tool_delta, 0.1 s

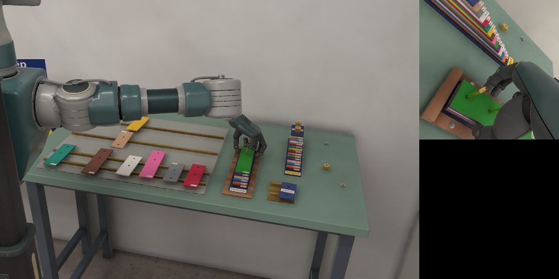R 162 738 1281, 0 100 -7, 98 -2 -21, 52, tips 15 13 124, 24 80 125, 6 80 126, -9 40 66, -21 39 60. Base. Camera 768, 2 48 88, 100 -4 0

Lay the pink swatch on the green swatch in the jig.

R500499491500500500501t500500500i500500500m500500500r500500500l500500500 B500500500
